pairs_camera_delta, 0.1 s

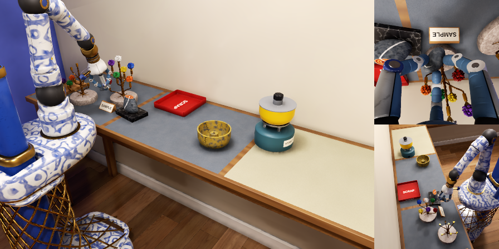R -403 -192 1620, 14 68 72, -45 -60 66, 27, tips 0 -23 146, 18 10 146, -18 10 146. Base. Camera 1631, -3 -87 -50

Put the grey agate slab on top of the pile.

position x=+25 y=-3 z=-11 rotation rx=+2.9 ry=+12.6 rz=+10.1 grip=-15 thumb thumb_x=+0 thumb_y=+7 thumb_z=-2 index index_x=-2 index_y=-5 index_z=-2 middle middle_x=+1 middle_y=-5 middle_z=-2 | base forward=+0 left=+0 turn_left=+0.0
